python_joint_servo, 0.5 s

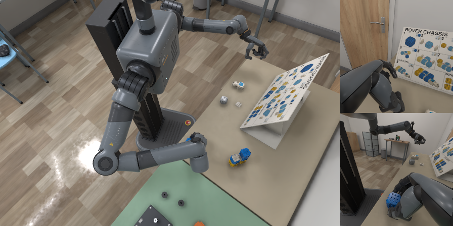R joints -16 65 -9 127 102 -76 -40, 278 -232 27, -48 14 -87, 28 96 0, 36, tips 17 17 124, 26 70 125, 6 70 125, -13 40 66. L joints -17 43 7 126 57 -51 41, 501 302 115, 18 -65 -74, -97 -25 -1, 22, tips 17 -20 108, 26 -73 109, 6 -44 75, -13 -40 66. Torso joints 610. Base. Camera 404 -598 1003, -25 44 -86, 94 32 -11
right.servo_j([-0.288, 1.141, -0.161, 2.213, 1.781, -1.319, -0.698])
right.gripper.move(0.036)
right.move_thumb(0.017, 0.017, 0.124)
right.move_index(0.026, 0.070, 0.125)
right.move_middle(0.006, 0.070, 0.125)
right.move_ring(-0.013, 0.040, 0.066)
left.servo_j([-0.303, 0.742, 0.120, 2.199, 1.002, -0.895, 0.717])
left.gripper.move(0.022)
left.move_thumb(0.017, -0.020, 0.108)
left.move_index(0.026, -0.073, 0.109)
left.move_middle(0.006, -0.044, 0.075)
left.move_ring(-0.013, -0.040, 0.066)
torso.move(0.610)
base.move(0.000, 0.000, 0.000)

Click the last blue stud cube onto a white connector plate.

right.gripper.move(0.018)
right.move_thumb(0.021, 0.054, 0.113)
right.move_index(0.025, 0.052, 0.120)
right.move_middle(0.006, 0.054, 0.119)
right.move_ring(-0.013, 0.040, 0.061)
left.move_thumb(0.017, -0.019, 0.108)
left.move_index(0.027, -0.073, 0.109)
